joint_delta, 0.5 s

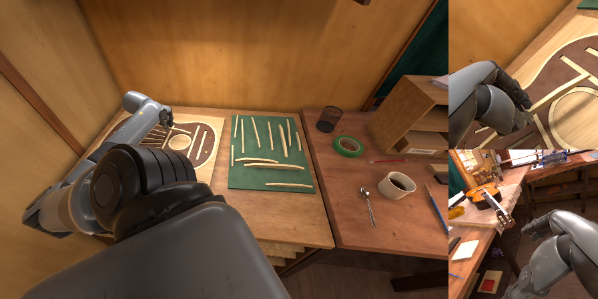R joints -40 60 64 118 -84 63 -129, 417 -425 1245, 47 60 -65, 77 -64 -3, 96, tips 17 -13 122, 29 106 123, 6 107 125, -18 107 121. L joints -49 31 51 110 47 -56 11, 148 730 944, 0 7 -100, -66 -75 -5, 2, tips 17 -37 123, 24 -55 125, 6 -55 124, -13 -42 57. Torso joints 724. Base. Head 62 48. Camera 86 70 1477, 31 59 -75, 89 -46 0

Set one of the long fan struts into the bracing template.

R500501500499500500500500 L474568576294701539271498t502486495i499508497m500505498r500501501 B500500500
